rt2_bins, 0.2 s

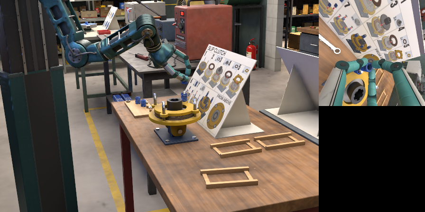R 407 362 202, 41 61 -68, 90 -13 42, 16, tips 0 -20 152, 7 4 147, -17 10 152. Base. Camera 1456 -641 529, -74 61 -29, 65 76 -4

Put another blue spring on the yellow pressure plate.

0 161 116 141 132 129 100 253 128 128 128 128 128 128 128 128 128 128 128 128
